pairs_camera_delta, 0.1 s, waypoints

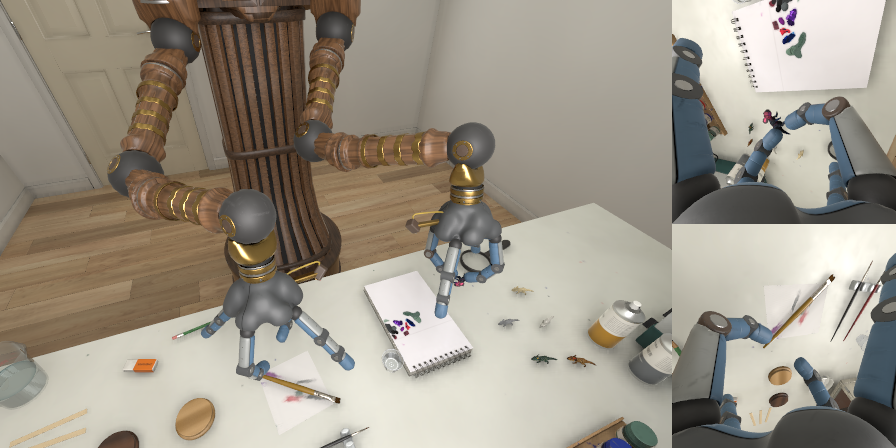R -117 243 592, 5 90 43, -29 43 -86, 51, tips 0 -35 166, 146 0 158, 0 36 166, -145 0 158. L 269 117 678, 10 91 40, -82 -15 56, 12, tips 0 15 163, 132 0 168, 0 -17 163, -132 0 168. Camera 650, 1 -76 -65

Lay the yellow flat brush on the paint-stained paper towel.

R: position x=-26 y=-42 z=+0 rotation rx=-8.0 ry=+3.1 rz=-4.6 grip=+2 thumb thumb_x=+0 thumb_y=+0 thumb_z=-1 index index_x=+0 index_y=+0 index_z=+0 middle middle_x=+0 middle_y=+1 middle_z=+1 ring ring_x=+0 ring_y=+0 ring_z=-1 | L: position x=-30 y=+46 z=-1 rotation rx=+7.2 ry=-2.8 rz=+3.7 grip=-12 thumb thumb_x=+0 thumb_y=-3 thumb_z=-2 index index_x=+0 index_y=+0 index_z=+0 middle middle_x=+0 middle_y=+3 middle_z=-2 ring ring_x=+0 ring_y=+0 ring_z=+0
